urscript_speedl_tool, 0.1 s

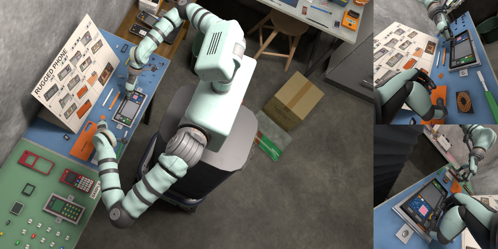R -5 1470 730, 0 100 0, -38 0 -92, 3, tips 15 28 90, 15 49 91, 6 36 57. L -106 1434 509, 1 100 0, 30 0 -95, 14, tips 14 -21 91, 14 -58 92, 5 -36 62. Base. Camera 2297, 16 92 37, 98 -17 0

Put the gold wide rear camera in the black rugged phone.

speedl(in_tool([-0.013, 0.022, 0.009, 0.00, 0.00, 0.00]), a=5) # right
rq_move(253) # right
set_thumb([0.000, 0.000, 0.000]) # right
set_index([0.000, 0.000, 0.000]) # right
set_middle([0.000, 0.000, 0.000]) # right
speedl(in_tool([0.000, 0.000, 0.000, 0.00, 0.00, 0.00]), a=5) # left
rq_move(212) # left
set_thumb([0.000, 0.000, 0.000]) # left
set_index([0.000, 0.000, 0.000]) # left
set_middle([0.000, 0.000, 0.000]) # left
set_base([0.000, 0.000, 0.00])
